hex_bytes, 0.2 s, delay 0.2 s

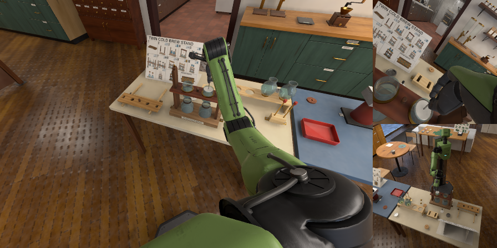R 114 422 606, -2 100 4, 34 -3 94, 4, tips 15 38 124, 22 59 126, 3 55 125, -10 40 66. Base. Head -25 52. Camera 685, 0 79 61, 100 0 0

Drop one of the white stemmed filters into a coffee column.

7F87FB8D57FD81981EFFF800800800800800800800800800800800800800800800800800
